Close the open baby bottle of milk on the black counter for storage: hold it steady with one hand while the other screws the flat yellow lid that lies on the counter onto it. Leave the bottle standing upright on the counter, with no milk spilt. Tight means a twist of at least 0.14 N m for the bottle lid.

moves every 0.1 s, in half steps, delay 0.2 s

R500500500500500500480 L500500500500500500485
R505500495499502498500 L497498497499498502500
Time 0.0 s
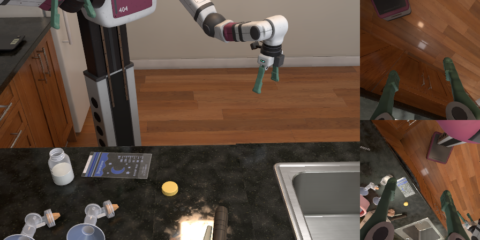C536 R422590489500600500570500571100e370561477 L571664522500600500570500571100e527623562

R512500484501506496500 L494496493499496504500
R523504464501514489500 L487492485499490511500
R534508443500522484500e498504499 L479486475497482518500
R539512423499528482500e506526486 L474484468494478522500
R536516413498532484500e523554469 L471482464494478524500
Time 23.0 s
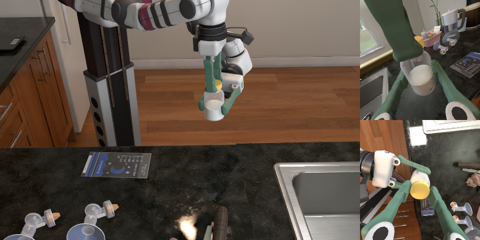C536 R517618447507600495455498411040e462579478 L516633443457516411411508545049e513615547

R498500501507608494500
R498500501507608494500
R498500499507608494500
R498500501509608493500
R498500501509608493500
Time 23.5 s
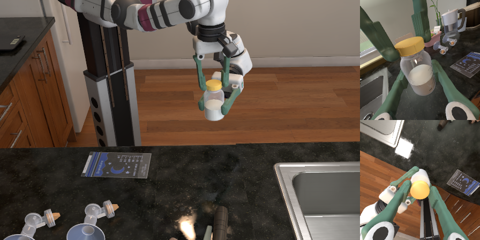C536 R517618447507600494401507491040e462580477 L516633443457516411411509545049e513615547

R498500501507608496500
R498498501507606496500
R499498502507598494500
R499498502505586495500
R498498501505570496500
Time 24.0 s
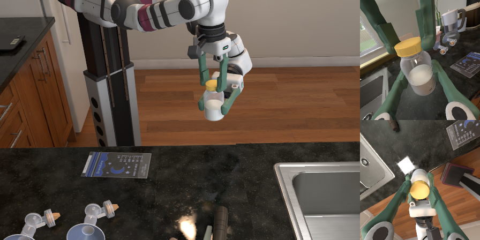C536 R517618447507600495440508580040e462580477 L516633442456516411411508545049e513615547

R500498500503556497500
R500498500503544497500
R500498500501534498500
R499494498500522500500
R499492496
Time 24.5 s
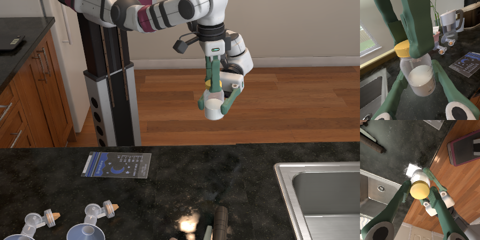C536 R517618447507600495489505599041e462580477 L516632443455516412412508547049e513614547

R499492496
hold
hold
hold
L502506499500494500514
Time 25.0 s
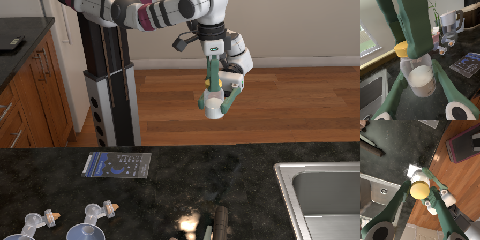C536 R517617447506600496494505600041e462579477 L516632443455515412412509547049e513614547

hold
hold
hold
hold
hold
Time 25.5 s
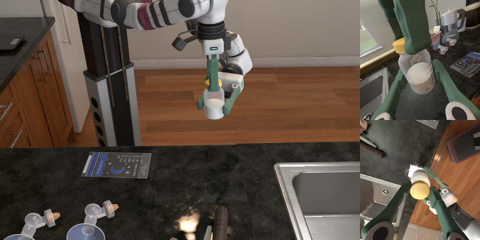C536 R517617447506600495496506600040e462579477 L516633443456516411411509545062e513615547

L504498505500500500522
L506496513
R497498497 L512496528
R490494488 L521492544
R479492477500496500500 L525490551
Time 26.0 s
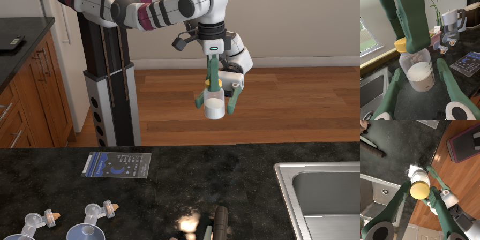C536 R517617447506600495496506600040e462579477 L517632444457516411411509545079e512617548

R465496462500486500500 L522490548
R448506454498476501500 L515492537
R437514451499470502500 L508496523
R433520452499466502500 L503498510
R431520455501462502500
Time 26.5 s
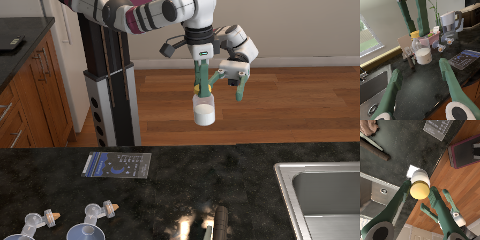C536 R507617438507600495483506598040e457580473 L523630456457516411411509544085e512628557

R431520459499462502500
R431520461498462501500
R430520463498462501500
R428520466498464501500
R427520470498464501500
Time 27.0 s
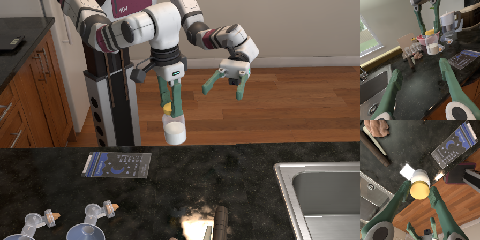C536 R488623426507600496449507586040e443588465 L523630457457516411411509545085e513629558

R424520473498464499500
R421520478496462499500
R421520485496462501500
R421520491497464503500
R419520493497464503500
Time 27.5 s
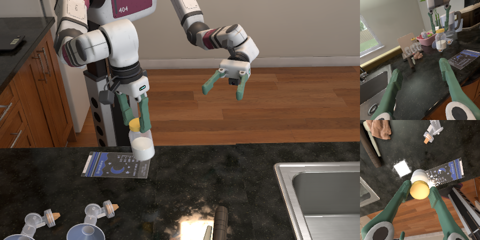C536 R468629418509600496423509563040e426595461 L523630457457516411411509545085e513629558

R416520498499462504500
R416520503500464506500
R415520507500464506500
R415520509502464508500
R414520511502464508500
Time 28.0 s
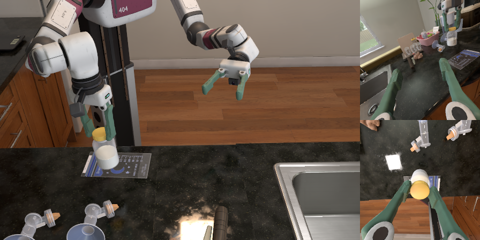C536 R445634418506600497406507532040e407600461 L523630457457516411411509545085e513629558

R414520513502462506500
R417518515502464506500
R421518514502466506500
R439528511501474504500
R463544508502484501500
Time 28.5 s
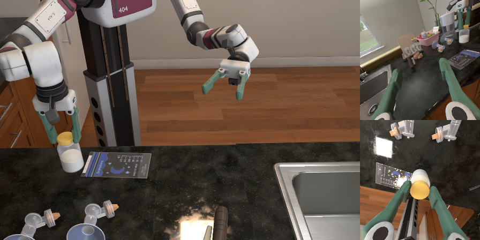C536 R421640421501600499400501498040e387600466 L523630457457516411411509545085e513629558

R484548502501492502500
R496542499
R500530500
R502520501
R501510502
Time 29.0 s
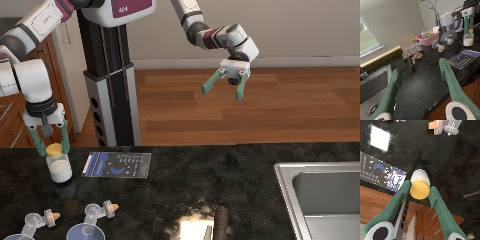C536 R414651422500600500401499487040e380603470 L523630457457516411411509545085e513629558

hold
hold
R500502500502500499500
hold
hold
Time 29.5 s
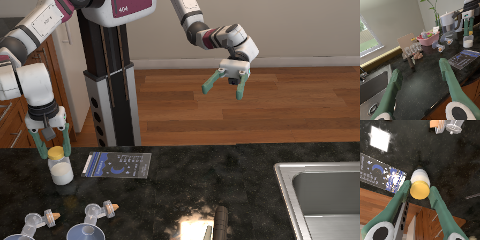C536 R414653422500600499401500487040e380604470 L523630457457516411411509545085e513629558

R500502500500500500512
hold
hold
hold
hold
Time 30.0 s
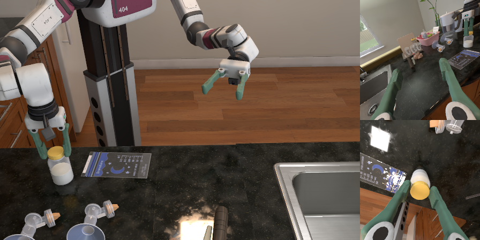C536 R414653422500600499401500487045e380604471 L523630457457515411411509545085e513629558

hold
R501492502500500500518
R501482502
R500462500
R500440500
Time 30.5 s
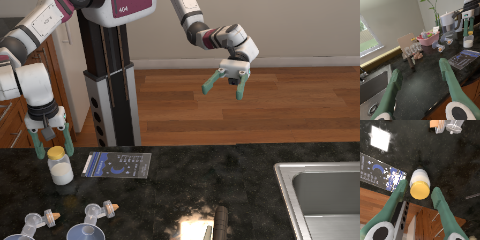C536 R414652422500600500401500487060e380604470 L523630457457516411411509545085e513629558

R500430500
R501434502
R501450502
R500468500
R500482500
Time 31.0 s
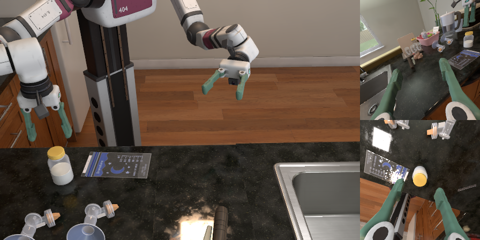C536 R414637422500600499401500487071e379596469 L523630457457515411411509545085e513629558

hold
hold
R500500500
hold
hold
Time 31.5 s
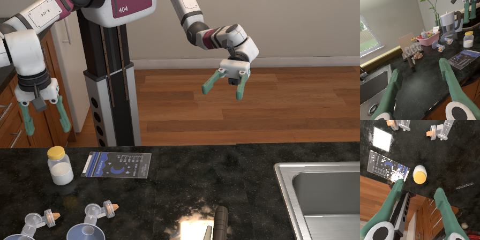C536 R414633422500600500401500487071e379594468 L523630457457516411411509545085e513629558

hold
hold
hold
hold
hold
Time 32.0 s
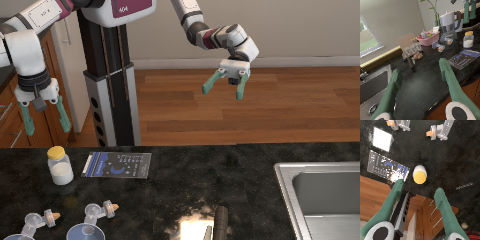C536 R414633422500600500401500487071e380594468 L523630457457516411411509545085e513629558

hold
hold
hold
hold
hold
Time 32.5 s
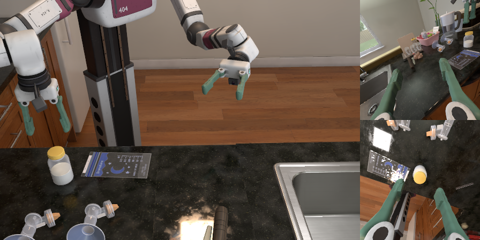C536 R414633422500600500401500487071e380594468 L523630457457516411411509545085e513629558

hold
hold
hold
hold
hold
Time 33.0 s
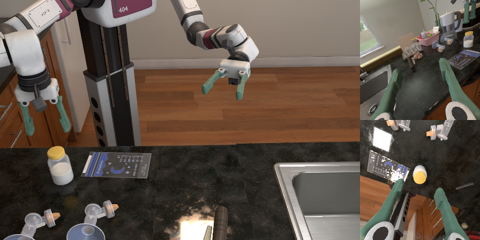C536 R414633422500600500401500487071e380594468 L523630457457516411411509545085e513629558

done
